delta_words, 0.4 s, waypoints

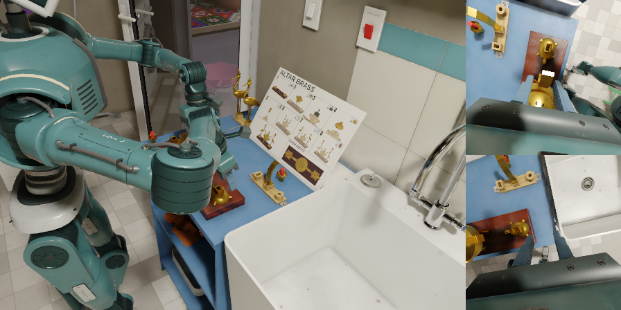R -2 606 716, 27 95 16, 52 0 -85, 40. L -75 599 889, 13 97 -20, -84 0 -54, 40. Base. Camera 786, 1 59 81, 100 -2 0

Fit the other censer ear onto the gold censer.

R right 52 down 9 away 64 L right 8 up 58 away 29 ccw 13 tipright 1 B500500500
